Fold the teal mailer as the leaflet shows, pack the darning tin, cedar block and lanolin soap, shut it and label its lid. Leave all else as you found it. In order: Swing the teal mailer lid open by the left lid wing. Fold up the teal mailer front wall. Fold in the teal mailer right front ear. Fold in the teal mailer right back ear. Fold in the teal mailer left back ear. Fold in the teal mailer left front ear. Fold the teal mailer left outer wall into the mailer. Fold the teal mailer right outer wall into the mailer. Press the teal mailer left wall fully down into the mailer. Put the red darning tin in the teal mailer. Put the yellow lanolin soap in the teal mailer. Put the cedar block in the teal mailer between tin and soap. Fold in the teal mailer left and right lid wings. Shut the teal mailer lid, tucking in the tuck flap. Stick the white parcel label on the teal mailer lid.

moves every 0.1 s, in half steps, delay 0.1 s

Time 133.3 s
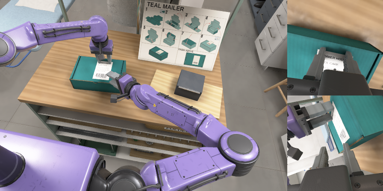C556 R473655380433535565525594476034e565607286 L461667413500599511600500497040e399598353

R539468482481500481514e429316480 L499480477484500500500
R564464482480502478500e389290466 L499484463487500500500
R591460483479502475500e360290452 L499490452490500502500
R586464487484504480500e389350452 L497494455
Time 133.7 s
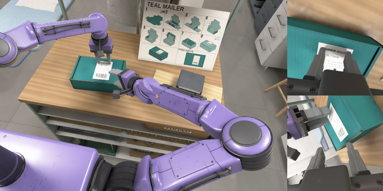C556 R479651377436548560534588467048e553579283 L461664410500600502600500497040e398597353

R561472492490504485500e446428462
Re499492477 L499498486
Re527522487
Re534534491
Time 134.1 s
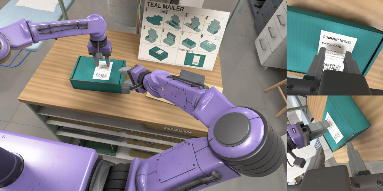C556 R488647375441555559539583461048e546570278 L461664405500600501600500497040e396595353

Re533536493
Re532536495
Re531534494
Re528534494
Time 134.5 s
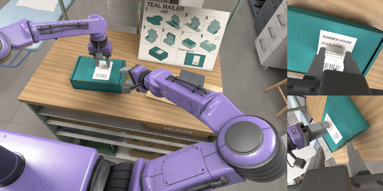C556 R489647375441556559540583461048e551575276 L461664405500600501600500497040e396595353

Re528534494
Re525534495
Re528538494
Re524538497 L500500500
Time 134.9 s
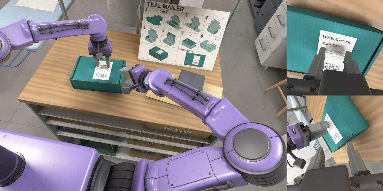C556 R489647376441556559540583461048e556580276 L461664405500600501600500497040e396595353

Re527542496
R500500500e527544496
Re528548494
Re530558495
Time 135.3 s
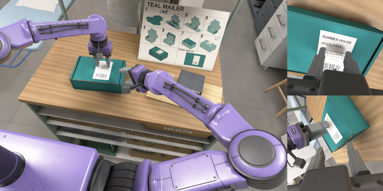C556 R489647376441556558540583461048e560586275 L461664405500600501600500497040e396595353

R500500500500498500500e530564495
Re532572495
Re529574497
Re526574498
